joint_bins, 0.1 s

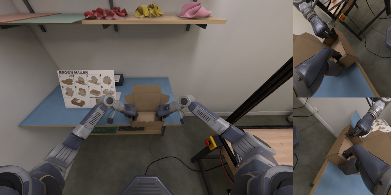R joints 47 57 -84 83 83 -62 -65, 504 -108 841, 20 0 -98, 1 100 0, 3, tips 15 37 124, 24 55 125, 7 55 125, -10 43 56, -22 42 51. L joints 41 44 -65 83 69 -76 -69, 508 104 840, 21 0 -98, 1 100 0, 3, tips 15 -40 123, 23 -59 124, 8 -58 125, -10 -43 56, -22 -41 51. Torso joints 575. Base. Head 0 45. Camera 115 0 1438, 70 0 -71, 0 -100 0

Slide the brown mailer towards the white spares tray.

128 128 128 128 128 128 128 0 128 128 128 128 129 129 128 128 128 128 128 128 128 128 128 128 128 128 128 128 128 128 0 128 125 126 127 130 127 128 129 127 128 128 128 128 128 128 128 128 128 128 128 128
